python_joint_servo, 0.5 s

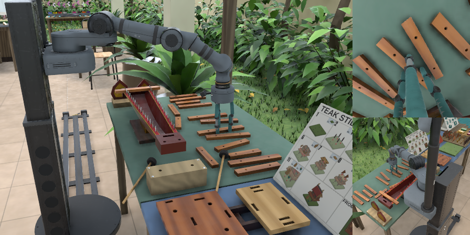R joints 24 -3 94 31 -15 62 -39, 680 -243 21, 5 0 -100, 1 -100 0, 54. Torso joints 856. Base. Camera 77 -1440 614, 28 88 -38, 95 -31 0
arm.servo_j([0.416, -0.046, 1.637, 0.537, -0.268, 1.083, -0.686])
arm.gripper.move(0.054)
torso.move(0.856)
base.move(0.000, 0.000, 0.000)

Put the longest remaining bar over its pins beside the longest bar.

arm.servo_j([0.416, -0.046, 1.637, 0.536, -0.269, 1.083, -0.687])
arm.gripper.move(0.030)
